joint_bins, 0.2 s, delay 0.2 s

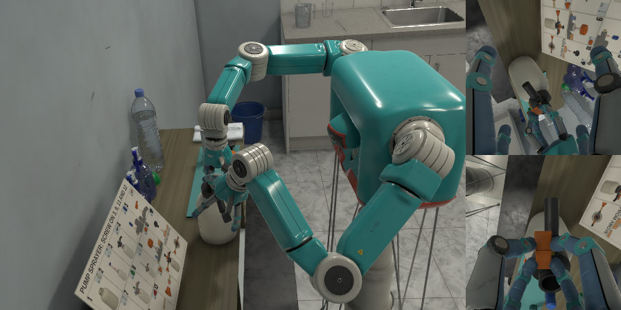R joints 98 18 -86 70 102 -79 102, 476 21 239, 1 1 -100, 85 -53 0, 24, tips 0 -19 122, 18 0 122, 0 19 122, -18 0 122. L joints 40 34 -13 118 -120 100 86, 477 176 289, 39 -44 -81, 82 57 8, 126, tips 0 72 123, 72 0 124, 0 -73 124, -73 0 123. Torso joints 572. Base. Camera 431 1061 981, 0 -85 -53, -100 5 -8

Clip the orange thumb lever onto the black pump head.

127 127 127 128 126 129 129 19 128 128 128 128 128 128 128 129 128 128 128 128 128 128 128 128 128 128 128 255 128 128 128 128 128 128 128 128 128 128 128 128 128 128 128 128
